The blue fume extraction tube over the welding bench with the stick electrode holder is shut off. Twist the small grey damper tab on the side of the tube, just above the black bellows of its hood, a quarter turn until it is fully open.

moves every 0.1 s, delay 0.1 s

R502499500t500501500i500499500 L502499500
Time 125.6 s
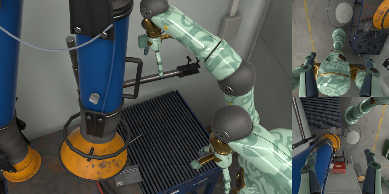C549 R503628392500600500543500410083t500451596i500549597e552613364 L535638316500600500457500590083t500550596i500451597e584616281

R500501495504496499500t500509500i500488500
R497504488510490498500t500512500
R492509481515483494500t500511500i500489500
R486514477518476489500t500509499i500490499 L502500498
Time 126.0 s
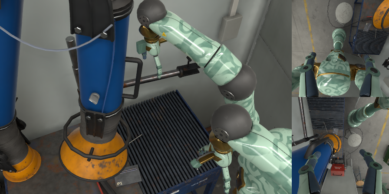C549 R501630388503599513556510417065t500461597i500537597e551615358 L535638317500600500457500590083t500550596i500451597e583616281

R480519477518473484500t500507500i500489500
R476521480515473480500t500506500i500489500
R474522485513473477500t500505500i500495500
R473524489512474476500t500506500i500495500e468520495
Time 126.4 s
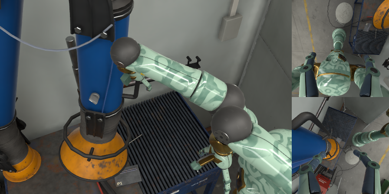C549 R490639380518589541586506449047t500469597i500527597e541622350 L535638316500600500457500590083t500550596i500451597e584616281

R472524490512476476500t500507500e465526494
R471524491512477476500t500501500i500492499e463533491
R472524491514478475500t500514497i500474492e465539488
R474524491516478475500t500507499i500491498e471540488
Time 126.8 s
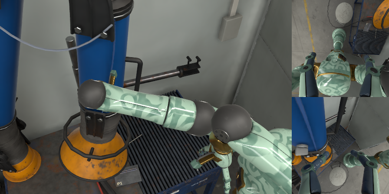C549 R477649376529569566596479481032t500475596i500518596e527635345 L535638316500600500457500590083t500550596i500451597e584616281

R477524491518478475500t500501500i500505501
R479523492520479475500
R480522496521480474500
R480521500521481473500
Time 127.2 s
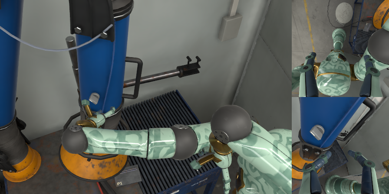C549 R466659372523534591584446498033t500477596i500521597e520650339 L535638316500600500457500590083t500550596i500451597e584616281

R484517503519485477500
R489512505514490483500
R494507505508494490500
hold
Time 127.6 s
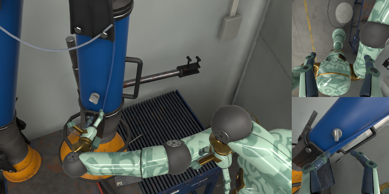C549 R460665374513508599568426497035t500476596i500523597e518659336 L535638316500600500457500590083t500550596i500451597e584616281

hold
R503499501500500500500
hold
hold
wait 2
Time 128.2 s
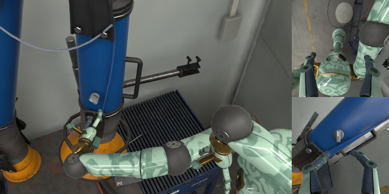C549 R459665374513507599567426497035t500476596i500523597e518659336 L535638316500600500457500590083t500550596i500451597e584616281

R505498501
R506498501
hold
hold
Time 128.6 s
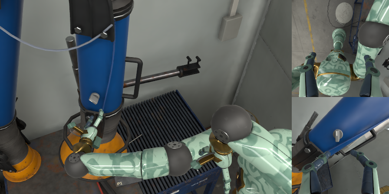C549 R460664374513507599567426497035t500476596i500523597e519658335 L536638316500600500457500590083t500550596i500451597e584616281

hold
R498498508501501501500
R494496515502501502500
R493496520503501503500
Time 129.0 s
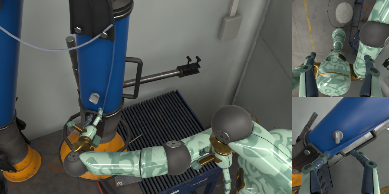C549 R458664377513506599568427495035t500476596i500523597e516659338 L536638316500600500457500590083t500550596i500451597e584616281

R494497522503502503500
R498498519503502502500
R502498515
R504499511501500501500e498497506
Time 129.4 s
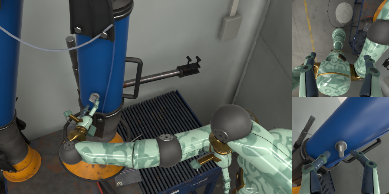C549 R456663385515503599570429491035t500476596i500523597e513661343 L535638317500600500457500590083t500550596i500451597e584616281

R505499507
hold
hold
hold
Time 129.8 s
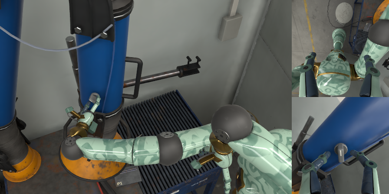C549 R456663387515502599571430491035t500476596i500523597e514659343 L535638316500600500457500590083t500550596i500451597e584616281

hold
Rt500505500i500495500
hold
Rt500505500i500495500
Rt500505500i500495500
Rt500505500i500495500
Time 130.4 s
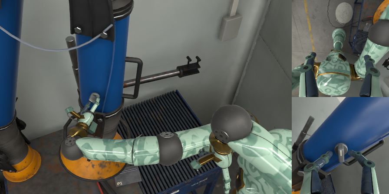C549 R456663387515502599571430491026t500481596i500518597e514659343 L535638316500600500457500590083t500550596i500451597e584616281

Rt500505500i500495500
Rt500505500i500495500
Rt500505500i500494500
Rt500505500i500494500
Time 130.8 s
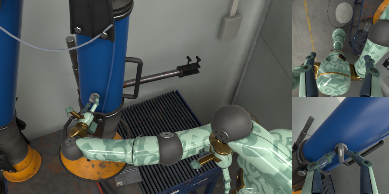C549 R456663387515502599571430491015t500487596i500513597e514659343 L535638316500600500457500590083t500550596i500451597e584616281

Rt500505500i500494500
Rt500505500i500499500
Rt500505500
Rt500512494i500481490
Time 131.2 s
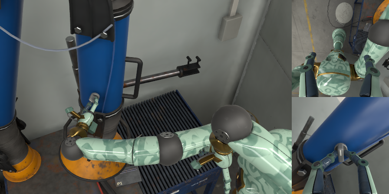C549 R456663387515502599571430491008t500492597i500511598e514659343 L535638316500600500457500590083t500550596i500451597e584616281

Rt500522485i500466474
R503499501500500502500t500527475i500461458
R503499500501500509500t500526477i500462460
R503499500503501518500t500527477i500462460
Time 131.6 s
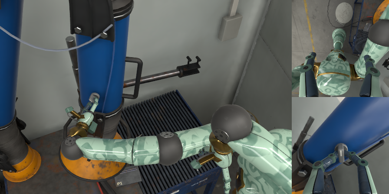C549 R456663387515503599574434490003t500494595i500508596e513659343 L535638316500600500457500590083t500550596i500451597e584616281

R502499499505501528500i500462461
R503499499507501534500
R503499499507500536500
R503499500507501537500
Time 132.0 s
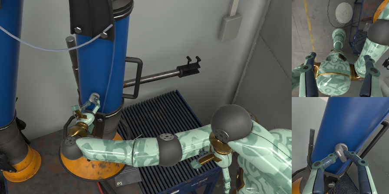C549 R456663387515503599596475486004t500494595i500509597e513661342 L535638317500600500457500590083t500550596i500451597e584616281

R503500500507501537500
R503500500507501537500
R503500500507500538500
R502500500507500538500e499503501
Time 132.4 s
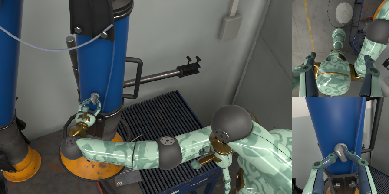C549 R456663387516502599594530484004t500494595i500509597e513663342 L535638316500600500457500590083t500550596i500451597e584616281

R502500500507501538500
R502500500507501538500
R502501500507500538500
R502501500507500537500
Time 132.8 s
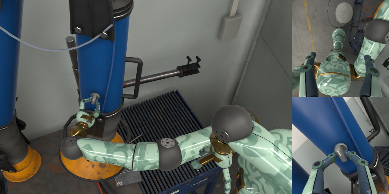C549 R457662387516502599564576488004t500494596i500509597e513664341 L536638316500600500457500590083t500550596i500451597e584616281

R502501500506501533500
R501501500505501528500
R501501500504500521500
R501500500502500515500
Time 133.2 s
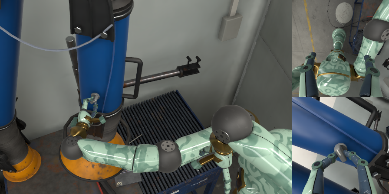C549 R457662387516502599528596493005t500493596i500509597e513666341 L536638316500600500457500590083t500550596i500451597e584616281

R501500500501500509500
hold
hold
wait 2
Re499508500
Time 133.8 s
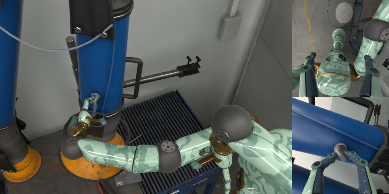C549 R457662387516503599521598494005t500493596i500509597e513666341 L536638316500600500457500590083t500550596i500451597e584616281

Re498515500
Re498517501
Ri500461459e497517503
Re496517505
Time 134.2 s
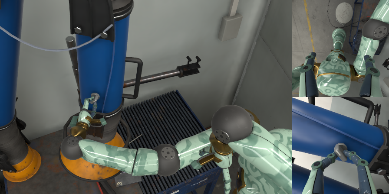C549 R457662387516503599521598494005t500493596i500509597e512673341 L536638316500600500457500590083t500550596i500451597e584616281

Re496517505
Re496516507 Le499500501
Re496513509
Re497513510
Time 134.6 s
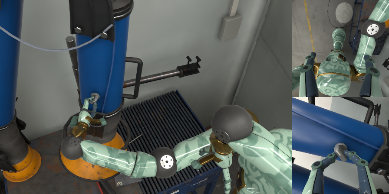C549 R457662387516503599521597494005t500493596i500509597e510679344 L536638316500600500457500590083t500550596i500451597e584616282

Re495513513
Re497512513
Re496509513
R501500500t500526480i500463464e497508514
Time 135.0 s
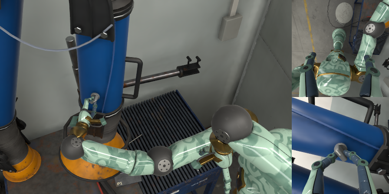C549 R457662387516503599521597494005t500493596i500509597e509684349 L536638316500600500457500590083t500550596i500451597e584616281

R501501499t500513493i500478488e497505511
Rt500499500i500501500e499501504
R501500498t500498500i500503500
R501499496t500497500i500505500
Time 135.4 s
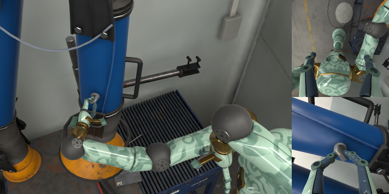C549 R456663387516503599521598494009t500491596i500510598e508685351 L535638316500600500457500590083t500550596i500451597e584616281

R502498494t500488500i500512499
R503498491t500485500i500514499
R504498485500499501500t500489500i500511499
R506499478500497501500i500505500
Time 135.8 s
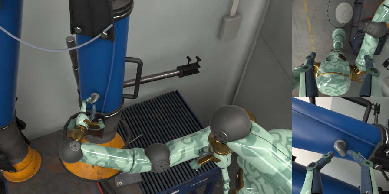C549 R456663383516503599521598494032t500479597i500522597e508684349 L535638316500600500457500590083t500550596i500451597e584616282

R511500472501495500500i500500499
R517501469501492500500i500499500
R522501471501490500500
R525501475501490500500e519529480
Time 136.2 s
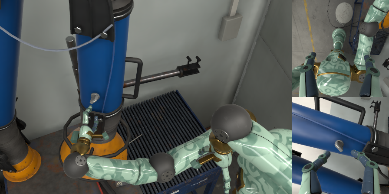C549 R460663371506502600521598497036t500477596i500524597e515693340 L535638316500600500457500590083t500550596i500451597e584616282

R522502482501492500500e515524488
R516502489501494500500e510515493
R509500495501497500500e505507497
hold
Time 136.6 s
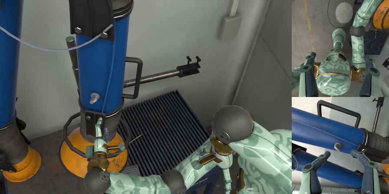C549 R468664364495500600521598501036t500477596i500524597e520701336 L536638316500600500457500590083t500550596i500451597e584616281

hold
hold
hold
hold
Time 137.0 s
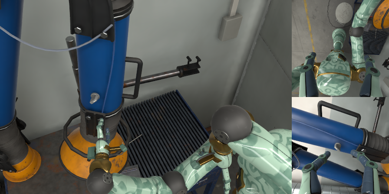C549 R468664364495500600521598501036t500477596i500524597e520701336 L535638316500600500457500590083t500550596i500451597e584616282

hold
hold
R502500500
hold
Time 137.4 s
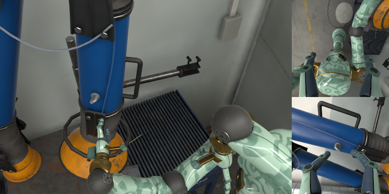C549 R468664364495500600521598501036t500477596i500524597e520701336 L536638316500600500457500590083t500550596i500451597e584616282

hold
hold
hold
hold
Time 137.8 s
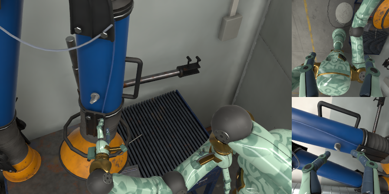C549 R468664364495500600521598501036t500477596i500524597e520701336 L535638316500600500457500590083t500550596i500451597e584616282

done
